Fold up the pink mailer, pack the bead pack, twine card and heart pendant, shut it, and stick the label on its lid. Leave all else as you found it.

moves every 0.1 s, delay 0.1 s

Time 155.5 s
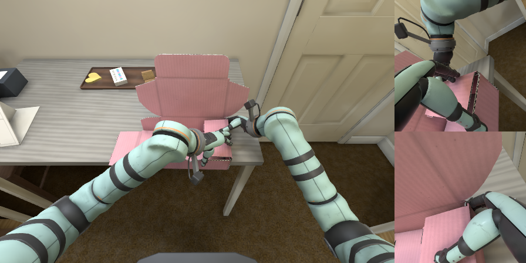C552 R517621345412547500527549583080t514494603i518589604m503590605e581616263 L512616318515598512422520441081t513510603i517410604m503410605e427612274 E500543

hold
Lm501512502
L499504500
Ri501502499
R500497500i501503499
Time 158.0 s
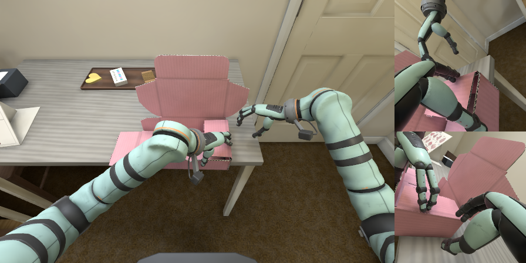C552 R534610337461592496418467546044t513511605i518568605m504568606e595606267 L512617319515598512422520441081t513511603i517410604m504410605e427612274 E500543

R478497504515474499500e479496523
R478499504514476500500 Lm501510503
R480505501510484501500
R482510498505492502500
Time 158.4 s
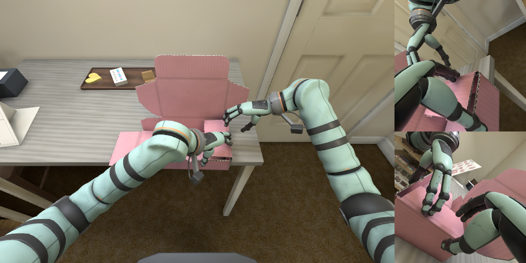C552 R526610338461592501408461511044t513511605i518568605m504567606e588605274 L512617319516598512422520441081t513511603i517410604m504410605e427612274 E500543

R485513497502496503500 Lm500511502
R489515497
R492515497
R494515498500501498500
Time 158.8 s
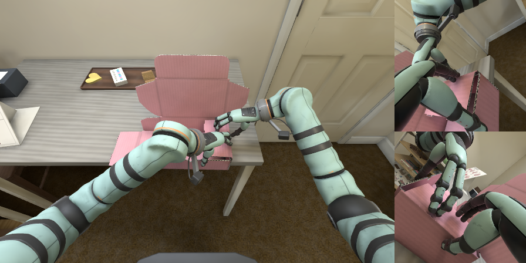C552 R520616337459591502409458504044t513511605i518568605m504567606e583608274 L512617319516598512422520441081t513511603i517410604m504410606e427612274 E500543

R496514499500501494500
R497514500500500491500 Lm500511501
R497512500499500489500
R498509500499500488500 Lm501510501
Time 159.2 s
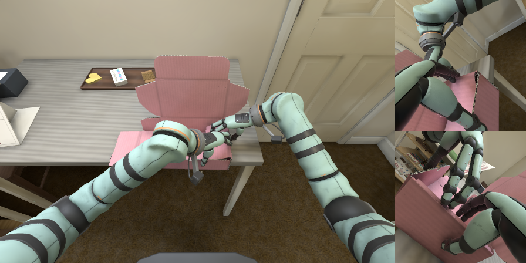C552 R519623337467594502406467505045t513511605i518568605m504568605e581609273 L512617319515598512422520441081t513511603i517410604m503411606e427612274 E500543

R499505499500500492500
Lm501509501
Ri500499500 Lm501508501
hold
R500499500500500499500t500504500i499500500
